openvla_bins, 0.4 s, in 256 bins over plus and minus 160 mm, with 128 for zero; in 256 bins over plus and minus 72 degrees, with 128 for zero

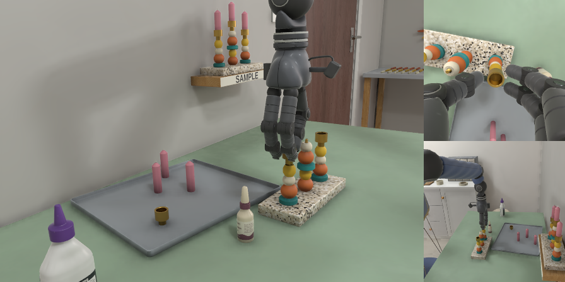R 147 8 700, 5 96 27, -54 25 -80, 32, tips 0 -28 177, 15 26 178, -15 26 178. Base. Camera 343, -4 -96 -27

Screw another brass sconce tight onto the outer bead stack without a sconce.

127 128 129 124 57 108 52 128 128 128 128 128 128 128 128 128 128 128 128
